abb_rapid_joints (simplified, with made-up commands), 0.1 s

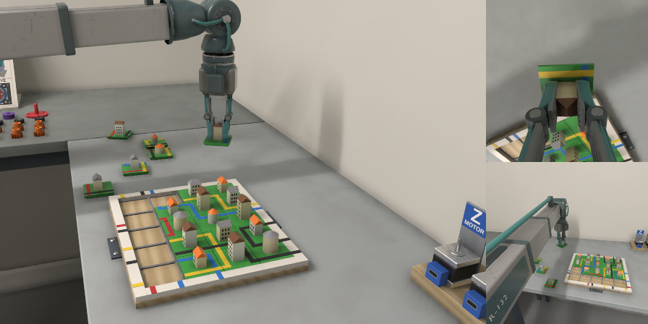R joints -2 93 149 149 0 -93 -61, 806 24 99, 0 0 -100, 89 -45 0, 17. Torso joints 594. Base. Camera 522 -851 404, 34 86 -38, 93 -35 2
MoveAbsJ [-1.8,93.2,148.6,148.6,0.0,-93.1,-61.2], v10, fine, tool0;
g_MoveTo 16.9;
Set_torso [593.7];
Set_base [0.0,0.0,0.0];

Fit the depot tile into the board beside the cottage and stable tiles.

MoveAbsJ [-0.3,93.4,136.6,136.6,0.0,-93.3,-36.8], v500, fine, tool0;
g_MoveTo 0.0;
Set_base [-0.1,0.0,0.0];
